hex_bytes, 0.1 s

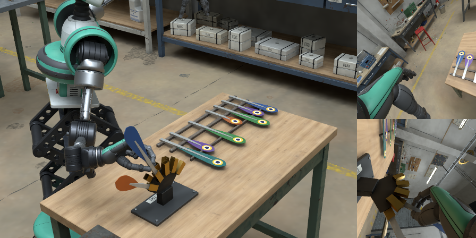R -119 835 1262, 83 27 -49, 56 -41 72, 7, tips 15 37 124, 23 60 125, 6 59 125, -10 40 60, -20 38 54. L 37 664 2137, 0 100 0, -96 0 -29, 96, tips 15 12 123, 21 -106 124, 4 -106 125, -13 -107 122, -28 -104 102. Base. Camera 1015, -2 48 88, 100 4 0

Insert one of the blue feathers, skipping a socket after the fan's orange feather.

839804814800800800FFF800800800800800800800800800800800800800800800800800800800800800000800800800800800800800800800800800800800800800800800800
